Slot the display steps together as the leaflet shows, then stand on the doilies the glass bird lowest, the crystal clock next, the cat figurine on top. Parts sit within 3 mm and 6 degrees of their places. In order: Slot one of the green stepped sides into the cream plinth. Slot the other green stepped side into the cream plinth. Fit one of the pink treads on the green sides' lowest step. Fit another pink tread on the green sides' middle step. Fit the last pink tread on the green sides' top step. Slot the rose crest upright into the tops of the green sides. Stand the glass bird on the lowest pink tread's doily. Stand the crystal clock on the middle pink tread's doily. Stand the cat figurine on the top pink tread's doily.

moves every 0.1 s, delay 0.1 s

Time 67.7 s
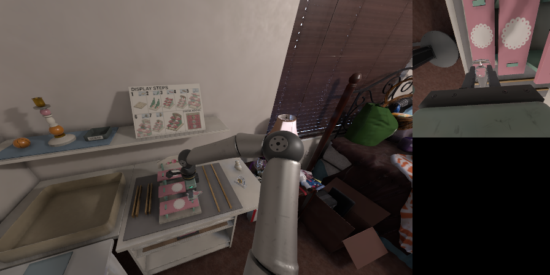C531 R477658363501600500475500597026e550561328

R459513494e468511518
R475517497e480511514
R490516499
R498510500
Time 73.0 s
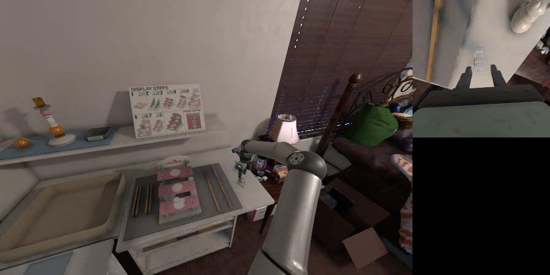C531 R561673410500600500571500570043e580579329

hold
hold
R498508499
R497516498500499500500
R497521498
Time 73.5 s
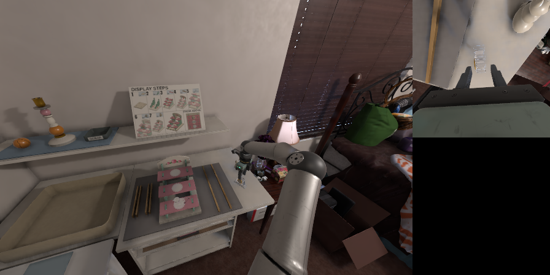C531 R560677410500600500571500571043e580580330

R499522499
R500520500
R500516500
R499508500
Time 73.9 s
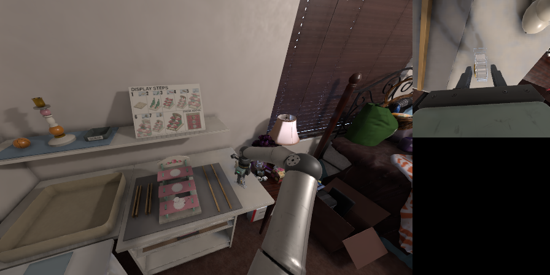C531 R560685409500600500571500571043e580584332

hold
hold
R500500500499500500473
hold
hold
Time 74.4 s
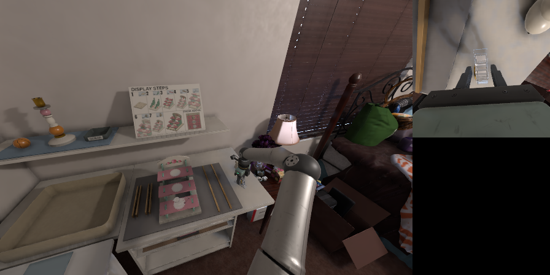C531 R560686410500600499570500571026e580585332

hold
hold
hold
R499489499
R496478498500499500500e500489493
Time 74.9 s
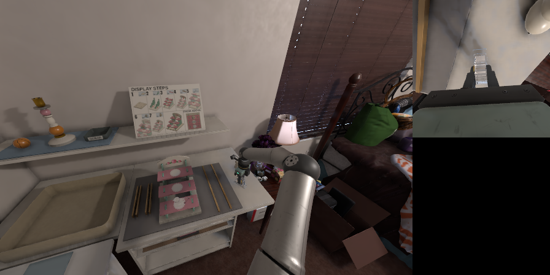C531 R560684409500600499571500571022e579584332

R481472494501496500500e496483491
R466473488500493500500e490479492
R457473484500492500500e485477493
R454474483500491500500e484478494
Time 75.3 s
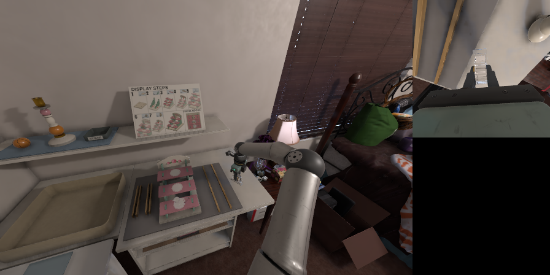C531 R547672405500600500564500577022e576575328

R452474483499490500500
R452475483499489500500
R452477483500487501500
R451478483500484501500e484488497
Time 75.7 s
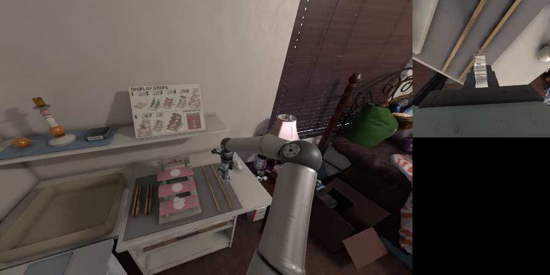C531 R526661397500600500550500587022e568566326

R450479483499481500500e485493501
R450481483500478500500
R449484483500475500500
R449485483500473500500
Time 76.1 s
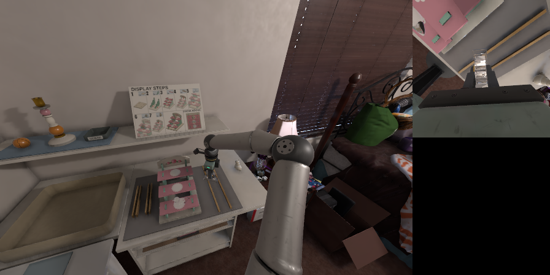C531 R503653390500600500518500598022e560563327

R448487484500473501500e481503510
R448488484500474501500e480505512
R447494486500480500500e474506514
R446499487500487500500e469508515
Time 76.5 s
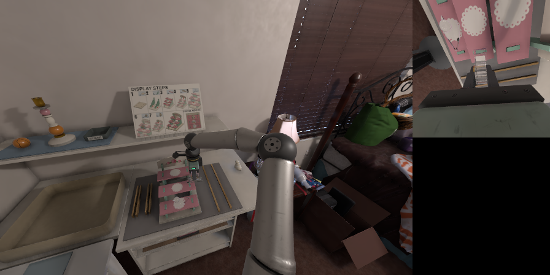C531 R480648383500600500481500598022e550564332

R450504489500493500500e469509514
R458508492500497500500
R474513496
R490516498
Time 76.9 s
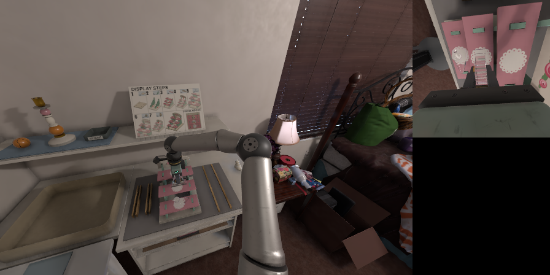C531 R462652379501600500474500597022e538568337

R498510499500500501500
R500503500
hold
hold
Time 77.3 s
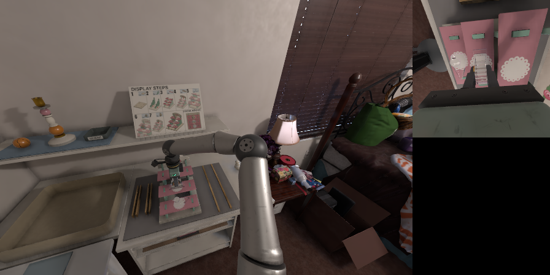C531 R462655379500600500474500597022e538569338

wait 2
R500501500
R500503500
R500504500
R500504500
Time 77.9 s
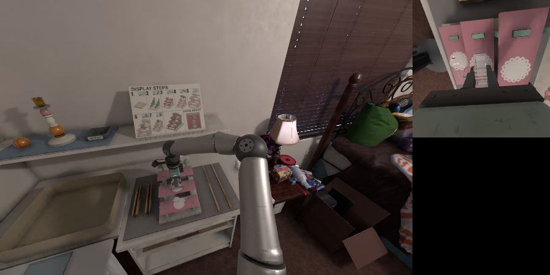C531 R462656379500600500474500597022e538570338

R500503500
R500502500
hold
hold
R500501500500500500512
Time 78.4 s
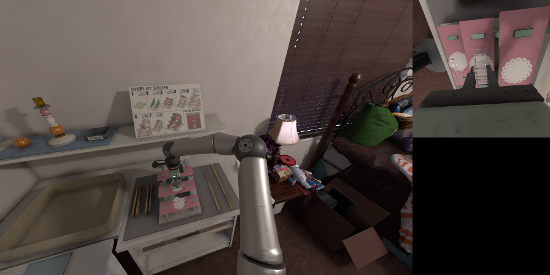C531 R462657379500600500474500597022e537570338

hold
R500500500
hold
hold
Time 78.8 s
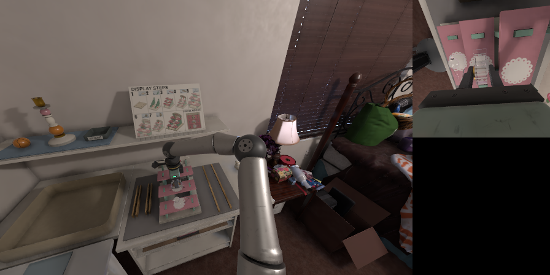C531 R462657379500600500474500597034e537570338

hold
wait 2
R500489500500500500507
R502477501
R513471506500502500500
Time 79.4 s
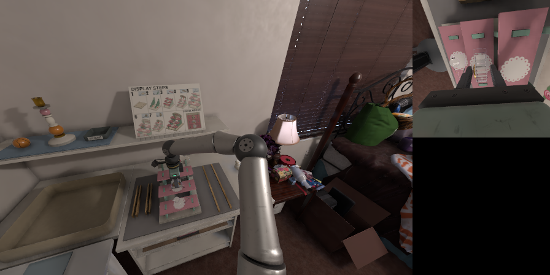C531 R462652379500600500474500597041e538568337

R525474513500505500500e518491491
R537484521501512501500e524495492
R545496528501519502500
R548502531501523502500
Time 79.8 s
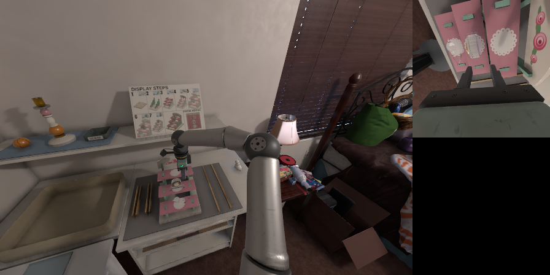C531 R477645388499600501492499600041e547565333

R548503532502524501500
R548503532502525502500e519502496
R549503532502526502500e519505498
R549504532501526502500e516506500
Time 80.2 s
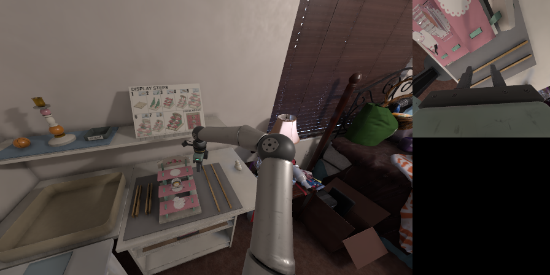C531 R499646402497600504530497595041e555566331

R547504532502525501500e513506501
R548506532502525501500
R548507532502525502500
R547509533502526502500
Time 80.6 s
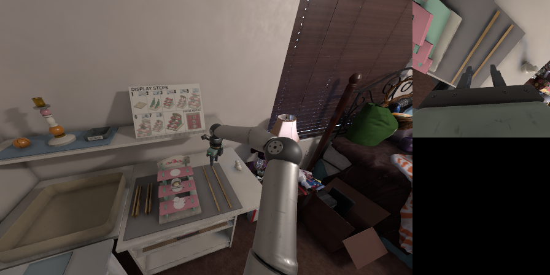C531 R520648416497600508564496577041e561569332

R546512533502527502500
R544516533502527502500e508522512
R544518532503527502500
R545520533503527502500
